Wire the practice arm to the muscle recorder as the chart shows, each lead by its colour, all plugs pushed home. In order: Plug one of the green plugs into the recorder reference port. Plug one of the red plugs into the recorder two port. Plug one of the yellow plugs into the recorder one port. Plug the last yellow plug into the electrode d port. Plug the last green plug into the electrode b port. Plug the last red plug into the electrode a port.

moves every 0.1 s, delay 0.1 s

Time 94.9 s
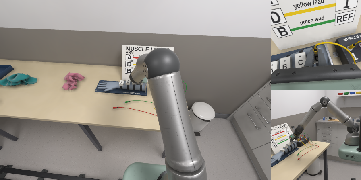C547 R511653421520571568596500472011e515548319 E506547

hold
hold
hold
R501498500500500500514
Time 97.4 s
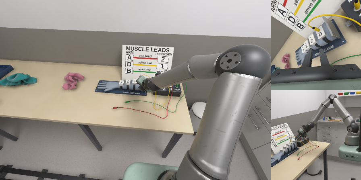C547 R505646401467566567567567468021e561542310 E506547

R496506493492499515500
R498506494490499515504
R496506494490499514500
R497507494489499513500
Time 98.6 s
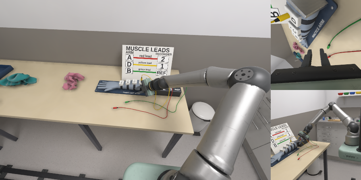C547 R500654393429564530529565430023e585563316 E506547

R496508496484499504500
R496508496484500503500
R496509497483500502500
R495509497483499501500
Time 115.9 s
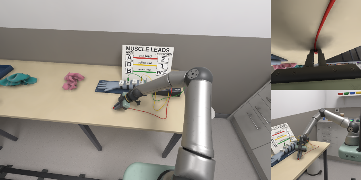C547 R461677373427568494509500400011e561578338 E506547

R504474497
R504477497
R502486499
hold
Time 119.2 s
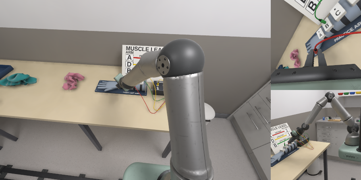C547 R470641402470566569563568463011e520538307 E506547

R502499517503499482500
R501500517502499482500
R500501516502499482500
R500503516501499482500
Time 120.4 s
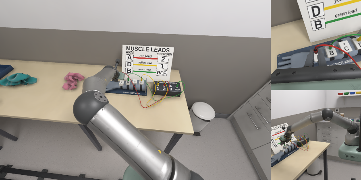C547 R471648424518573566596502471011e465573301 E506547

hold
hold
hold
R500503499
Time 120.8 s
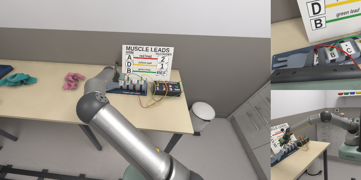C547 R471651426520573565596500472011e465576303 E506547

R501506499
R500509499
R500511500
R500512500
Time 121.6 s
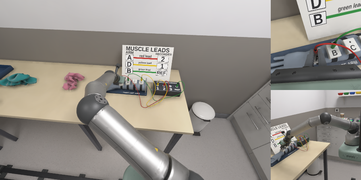C547 R471658426520572566596500472011e464579304 E506547

hold
hold
R500504500
R501499500
R501498499
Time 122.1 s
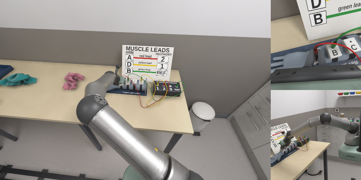C547 R471658426520572567596500472011e463580304 E506547

hold
hold
R500498499500500500514
R500498499500500500510
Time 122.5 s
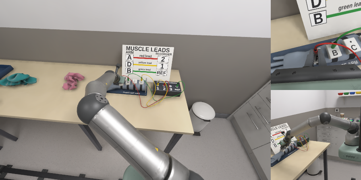C547 R471658426519573566596500472011e464579304 E506547

hold
hold
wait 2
R498493494
R497485487
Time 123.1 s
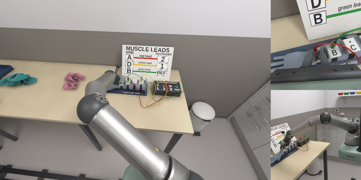C547 R471658426519573566596500472021e464579304 E506547

R496478479
R497475475500501500500
R501475472500503500500
R506478471499505500500
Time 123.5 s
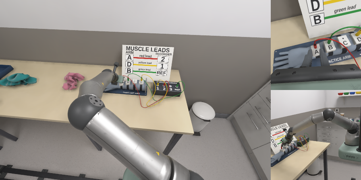C547 R470649417519573566596500472021e463571295 E506547

R511480472499505500500
R514481472499505500523
R515482472499506500500
R515483471499507500524
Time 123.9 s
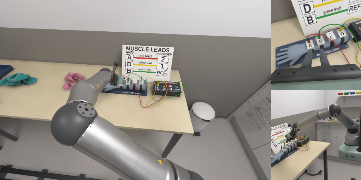C547 R474639404523573564594501465021e462562283 E506547

R515483471499506500500
R515483473499506499500
R513487478500505499500
R508491484500503500500
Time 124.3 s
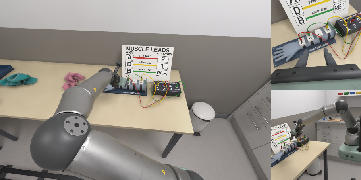C547 R480632391529574560590500456045e463557271 E506547

R504494492500502500500
R502498498
hold
hold
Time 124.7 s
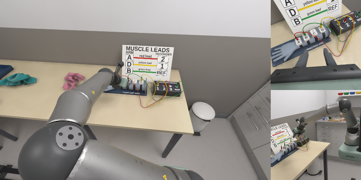C547 R483629387531574560589500454045e463555267 E506547

hold
hold
hold
hold
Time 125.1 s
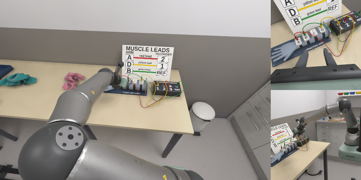C547 R483629387531574560589500454045e463555267 E506547

hold
hold
hold
hold
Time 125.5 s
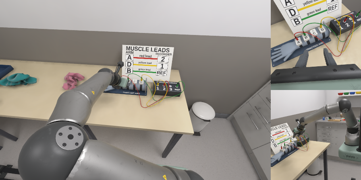C547 R483629387531574560589500454045e463555267 E506547

done
